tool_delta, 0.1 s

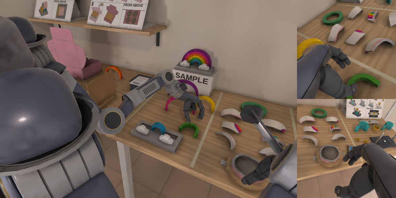R 249 364 242, -15 93 34, 92 0 40, 58, tips 15 10 124, 24 84 126, 6 83 125, -10 40 66, -21 39 60. L 209 519 633, 17 91 -39, -92 0 -39, 45, tips 15 -17 125, 24 -77 125, 6 -76 125, -10 -40 67, -21 -39 59. Base. Camera 576, 0 55 84, 100 1 0

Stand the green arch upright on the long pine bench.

R500500500t500500500i500500500r500500500l500500499 L500500500500500500499t500498500i500501500m500501500r500500500l499500500 B500500500
